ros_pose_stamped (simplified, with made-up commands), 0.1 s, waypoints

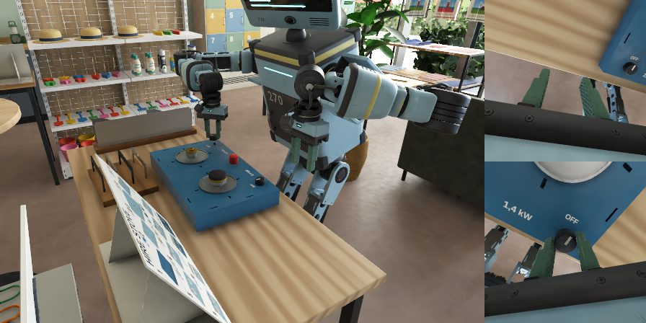R 347 -118 104, 0 1 -100, 69 -72 0, 31. L 340 403 216, 0 1 -100, 6 -100 -1, 46. Base. Camera 864 982 614, -45 -76 -46, -86 51 0
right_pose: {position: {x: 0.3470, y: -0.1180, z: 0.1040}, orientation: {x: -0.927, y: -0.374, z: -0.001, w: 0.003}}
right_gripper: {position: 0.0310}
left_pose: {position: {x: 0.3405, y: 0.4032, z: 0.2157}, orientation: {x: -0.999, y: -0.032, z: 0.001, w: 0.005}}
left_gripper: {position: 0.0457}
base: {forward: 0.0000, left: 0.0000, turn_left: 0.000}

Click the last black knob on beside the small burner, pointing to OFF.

right_pose: {position: {x: 0.3451, y: -0.1169, z: 0.1010}, orientation: {x: -0.927, y: -0.374, z: -0.002, w: 0.003}}
right_gripper: {position: 0.0004}
left_pose: {position: {x: 0.3403, y: 0.4031, z: 0.2157}, orientation: {x: -1.000, y: -0.025, z: 0.000, w: 0.007}}
base: {forward: 0.0002, left: 0.0000, turn_left: 0.000}
